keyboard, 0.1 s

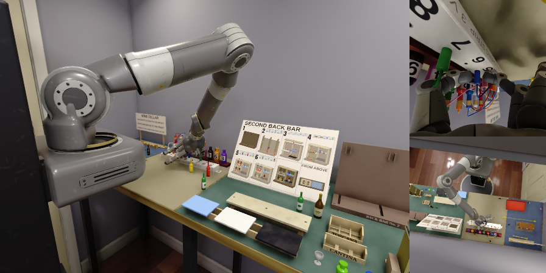R -83 378 1056, -24 79 56, -92 -1 -38, 20, tips 0 -23 158, 30 125 157, 0 20 161, -30 122 159. Base. Camera 1275, 0 25 97, 100 -1 0

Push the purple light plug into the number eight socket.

> r9 s1 z12 thumb 0 -1 0 middle 0 1 0
